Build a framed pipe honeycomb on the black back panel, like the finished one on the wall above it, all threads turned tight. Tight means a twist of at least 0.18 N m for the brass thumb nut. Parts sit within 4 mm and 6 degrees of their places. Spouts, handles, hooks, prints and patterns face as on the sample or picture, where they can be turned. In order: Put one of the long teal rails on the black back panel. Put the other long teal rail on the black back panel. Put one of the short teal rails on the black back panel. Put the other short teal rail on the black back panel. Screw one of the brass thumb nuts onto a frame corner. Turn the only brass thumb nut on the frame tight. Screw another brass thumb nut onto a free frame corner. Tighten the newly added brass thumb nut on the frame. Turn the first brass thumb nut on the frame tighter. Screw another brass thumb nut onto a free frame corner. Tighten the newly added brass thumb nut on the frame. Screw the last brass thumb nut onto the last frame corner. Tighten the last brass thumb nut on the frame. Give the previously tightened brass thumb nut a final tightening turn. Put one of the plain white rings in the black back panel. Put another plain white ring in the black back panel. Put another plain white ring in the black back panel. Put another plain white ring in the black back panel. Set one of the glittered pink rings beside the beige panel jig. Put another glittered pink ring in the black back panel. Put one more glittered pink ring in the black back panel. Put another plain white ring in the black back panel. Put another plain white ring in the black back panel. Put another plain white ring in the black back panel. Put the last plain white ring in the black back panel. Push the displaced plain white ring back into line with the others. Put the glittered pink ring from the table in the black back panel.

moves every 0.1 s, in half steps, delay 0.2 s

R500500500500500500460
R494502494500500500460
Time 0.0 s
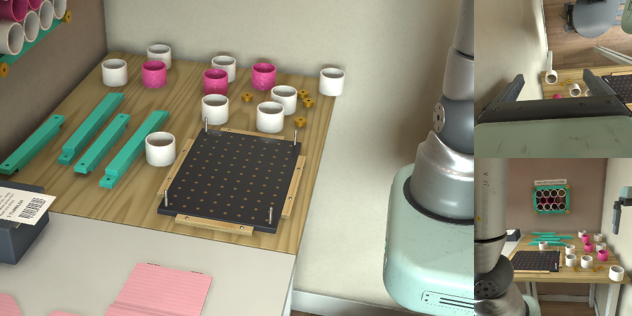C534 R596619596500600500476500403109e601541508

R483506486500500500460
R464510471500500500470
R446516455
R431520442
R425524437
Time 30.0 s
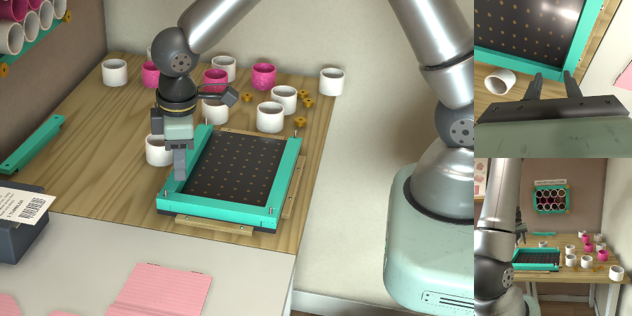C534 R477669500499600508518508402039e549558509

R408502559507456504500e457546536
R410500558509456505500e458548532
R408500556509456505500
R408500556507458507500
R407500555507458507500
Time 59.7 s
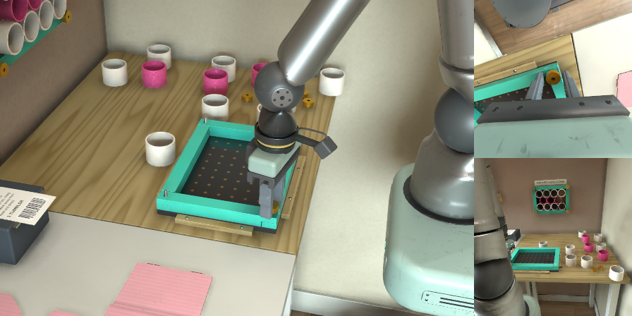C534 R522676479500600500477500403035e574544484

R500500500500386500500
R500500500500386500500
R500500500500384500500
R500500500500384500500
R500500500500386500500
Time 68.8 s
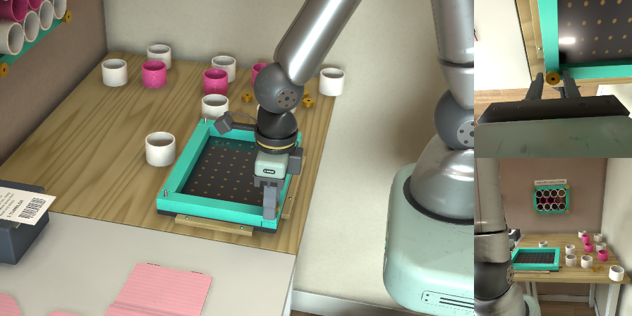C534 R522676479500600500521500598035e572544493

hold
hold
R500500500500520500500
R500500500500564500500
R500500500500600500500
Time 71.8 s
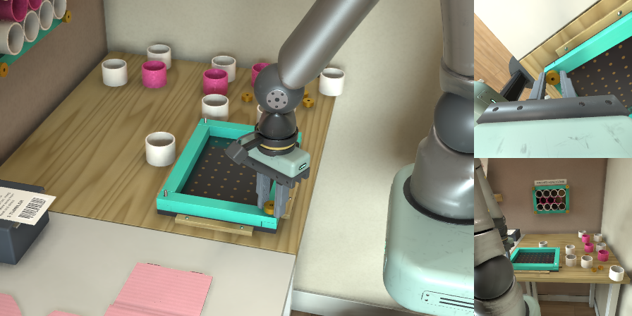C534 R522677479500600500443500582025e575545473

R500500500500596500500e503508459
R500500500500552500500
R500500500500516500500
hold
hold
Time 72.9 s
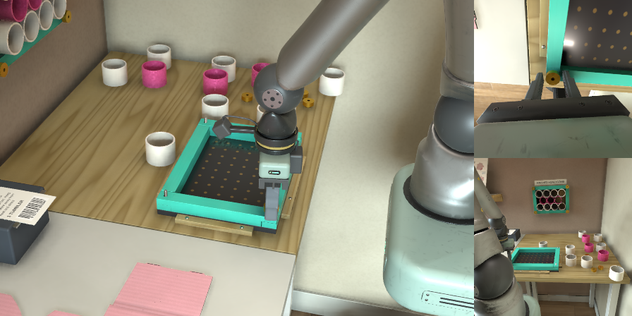C534 R522677479500600500506500600035e575546466

R500500500500400500500
R500500500500386500500
R500500500500386500500
R500500500500386500500
R501500501500384500500
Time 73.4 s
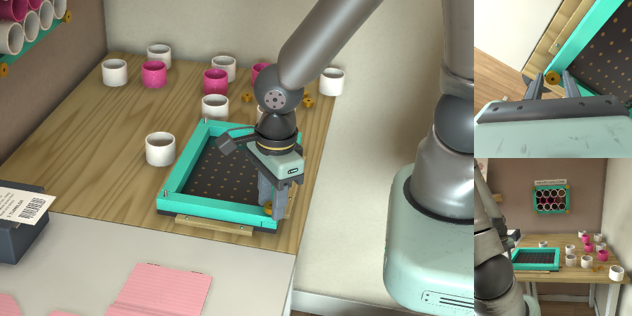C534 R522677479500600500429500570035e575545472

R500500500499384499500
R500500500499386499500
R500500500500386500500
R500500500500384500500
R500500500500384500500
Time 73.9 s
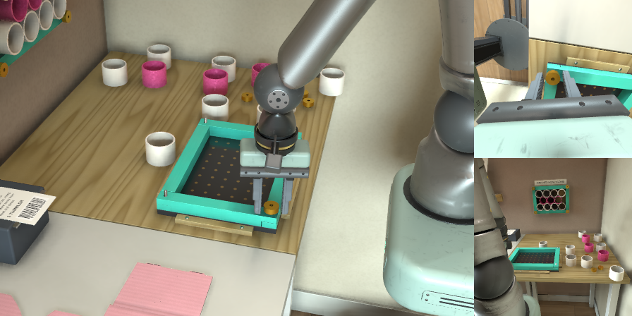C534 R522677479500600500405500469035e574544478

R500500500500386500500
R500500500500386500500
R500500500499384499500
R500500500499384499500
R500500500500384500500
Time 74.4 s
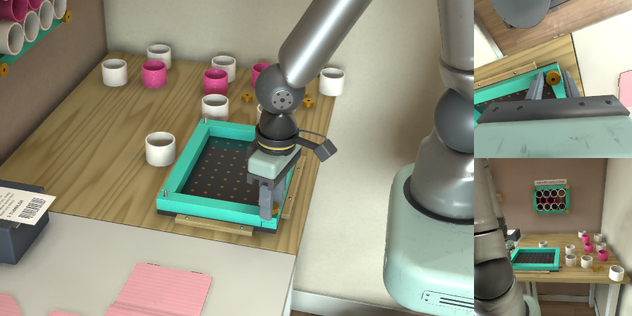C534 R522677479500600500473500404035e574544483

R500500500500386500500
R500500500500386500500
R500500500500384500500e500500506
R500500500500384500500
R500500500500386500500
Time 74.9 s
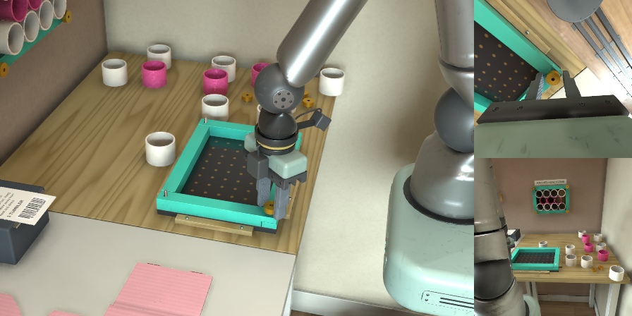C534 R522677479500600500581500441035e573544486

R500500500500386500500
R500500500500384500500
R500500500500384500500
R500500500499384499500
R500500500499384499500
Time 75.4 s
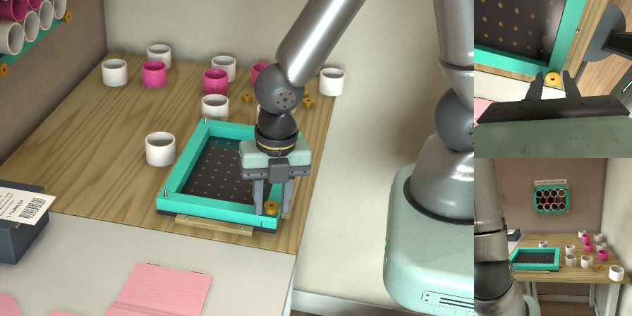C534 R522677479500600500590500544035e573544489

R500500500500386500500
R500500500500404500500
R500500500500448500500
hold
hold
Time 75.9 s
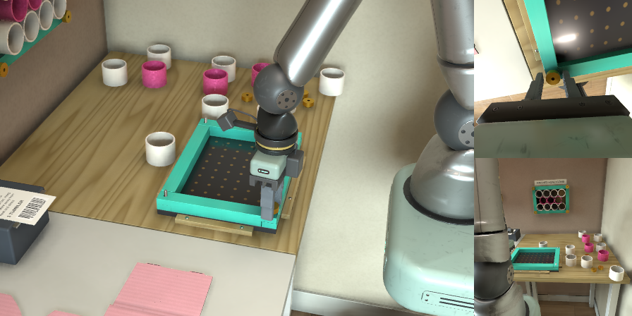C534 R522677479501600500525500597035e572544493

hold
R500500500500500500483
hold
hold
hold
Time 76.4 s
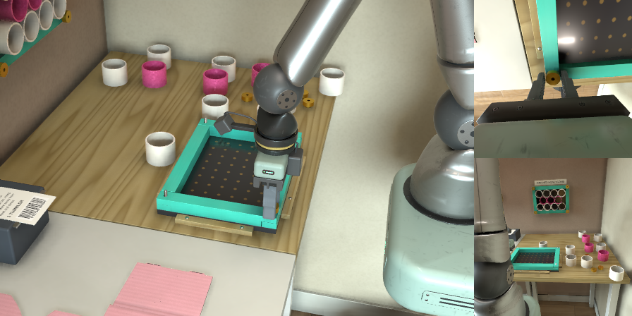C534 R522677479500600500522500597025e572544493

R500500500500518500500
R500500500500562500500
R500500500500600500504
R500500500500614500500
R500500500500616500500
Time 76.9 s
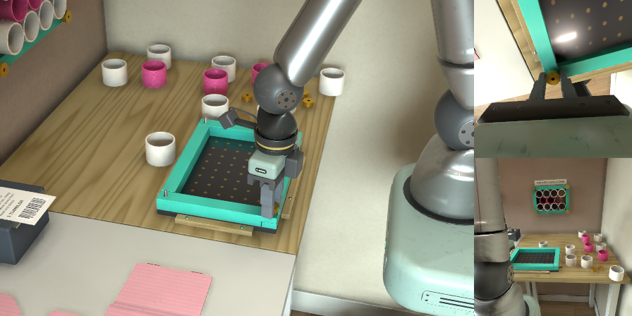C534 R522677479501600500569500573025e572544491

R500500500500616500500
R500500500501614501500
R500500500501614501500
R500500500501616501500
R500500500501616501500
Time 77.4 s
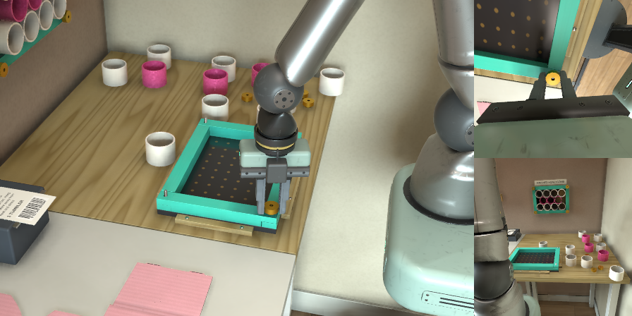C534 R522677479500600499596500472025e573544488

R500500500503614500500e504500479
R500500500501614499500
R500500500501616499500
R501500501501616499500
R501500501501614499500
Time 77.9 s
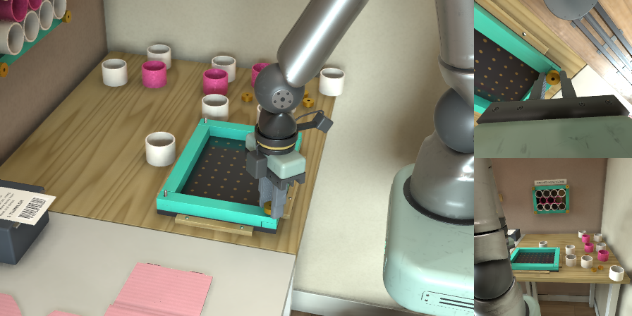C534 R522677479499600499520499402025e574544484

R501500501501614499500
R500500500501616499500
R500500500501616499500
R500500500501616499500
R500500500501616499500
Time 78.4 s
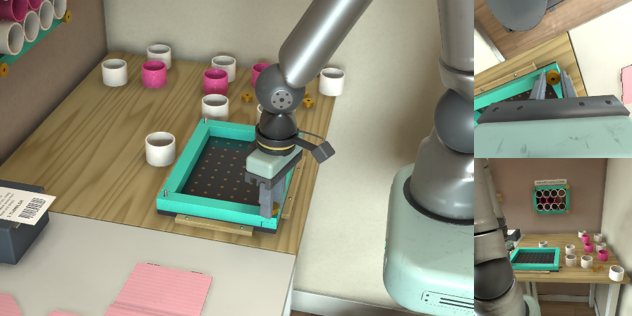C534 R522677479499600500429499429025e574544480

R500500500501616499500e499502475
R500502500501614499500
R500502500500614497500
R500502500499616499500
R500502500500616500500
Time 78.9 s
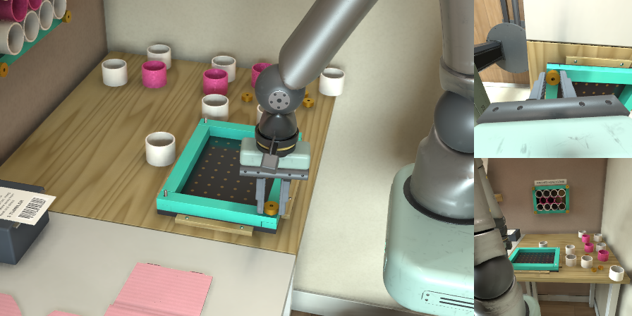C534 R522677479499600500408499540025e575545475

R500502500499616499500
R500502500499616499500
R500502500500614500500
R500502500500596500500e502510460
R500500500500552500500
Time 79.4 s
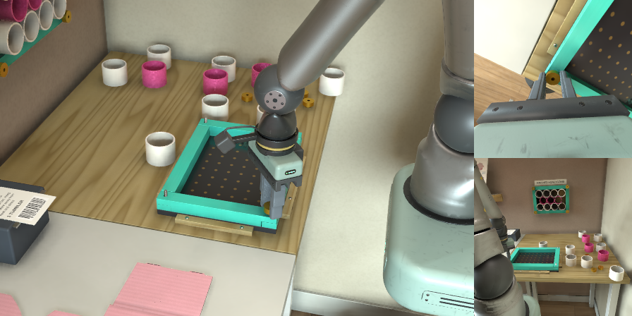C534 R522677479500600500483500598025e575546468

R500500500500516500500
hold
hold
R501500501500498500512
hold
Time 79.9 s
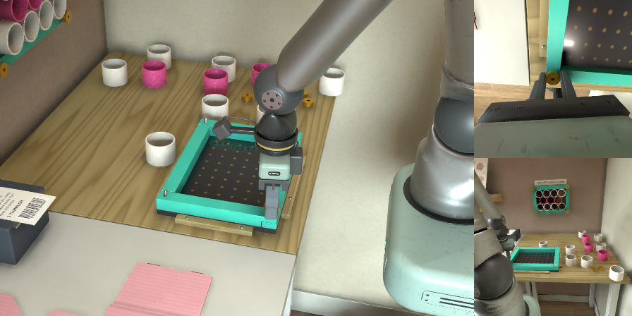C534 R522677479500600500507500600025e575547464

R500500500
hold
R500496500
R500482503e517496497
R499470510500492500500e526492505
R498464531500476500500e522486529
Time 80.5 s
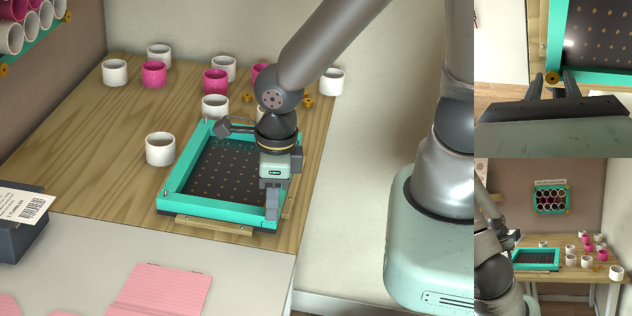C534 R522675480500600500506500600037e577547464

R495470561500456500500e508486546
R494484588499438499500e490492548
R494496602499424499500
R493500609500420500500
R493502609500420500500
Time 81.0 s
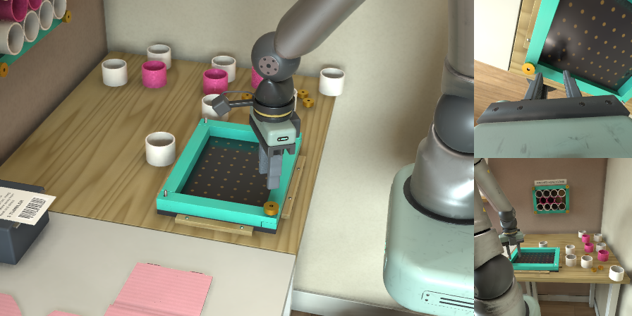C534 R521669498500600500460500592037e577544475

R491502608500418500500
R493500609500418500500
R494500610501418501500
R493500609501418501500
R493500609500418500500
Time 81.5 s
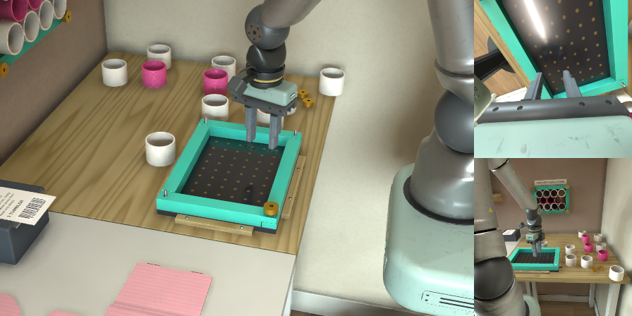C534 R518669531500600500405500531037e567546487

R493500609500420500500
R493500609500420500500
R493500609500418500500
R493500609501418501500
R493500609501420501500
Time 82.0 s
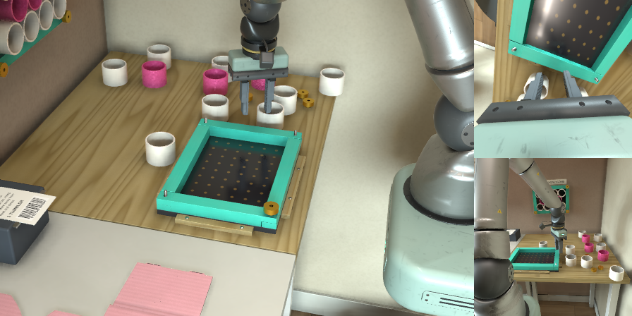C534 R517669558500600500407500464037e558551503

R493500609500420500500
R493504606500420500500
R494512599501424501500
R495524584501438501500
R497540555500458500500
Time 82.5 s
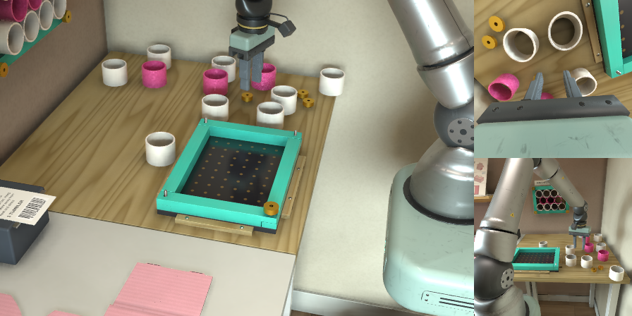C534 R515670587500600500457500410037e554560524

R498546528500478500500
R499536510501492501500
R499522501501498501500
hold
hold
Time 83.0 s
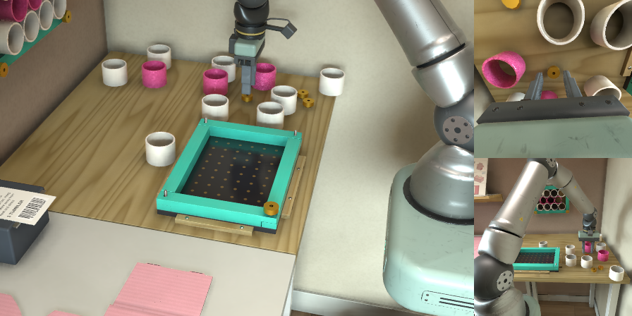C534 R514680595500600500477500403037e551566533

hold
R499506499
R497514500
R497520500
R500522500
R500518500
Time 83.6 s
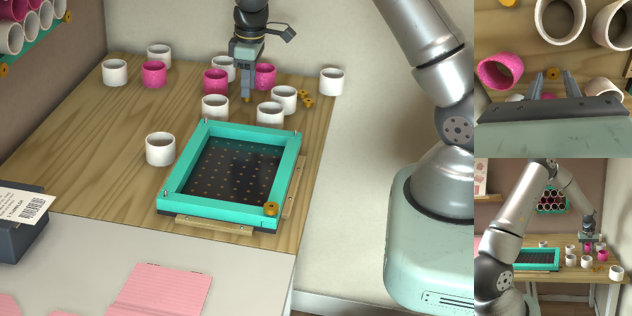C534 R514682595500600500476500403037e550568534

R500512500
hold
hold
R501500501500500500463
hold
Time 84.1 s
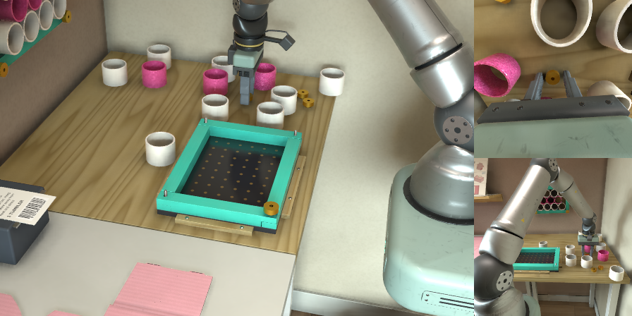C534 R514686595500600500476500403037e549569535

R500500500
hold
hold
hold
R500484500
R500466500
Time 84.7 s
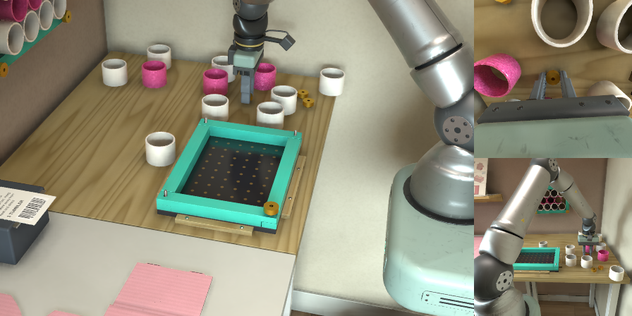C534 R514685595500600500476500403025e549569535

R500442497500498500500
R497428492500494500500
R488440469500476500500
R479464444500454497500
R471486420500434497500
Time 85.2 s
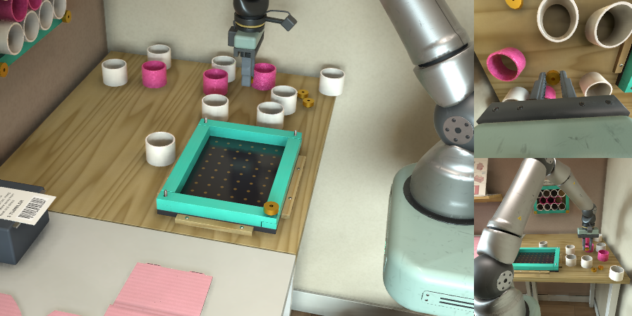C534 R513671592499600500485500401025e554562529

R466496405500420500500
R462500398499414501500
R462500398499416501500
R462500398500416500500
R462498398500414500500
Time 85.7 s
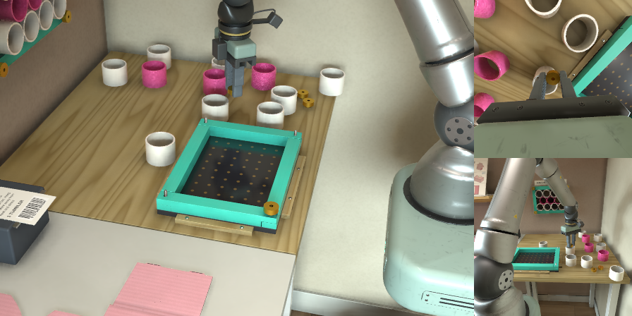C534 R503669564500600500561501421025e558556520

R463500399499414499500
R463500399499416499500
R462500398499416501500
R463500399499416501500
R463500399500416500500
